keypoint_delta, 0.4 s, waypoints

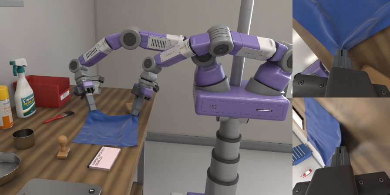R -235 452 1084, 38 74 -55, -42 67 62, 2. L -41 451 1055, -34 91 -23, -58 0 81, 2. Camera 1404, 1 34 94, 100 -3 0

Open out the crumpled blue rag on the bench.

R500504503498502502502496496 L501504502497501504502501496
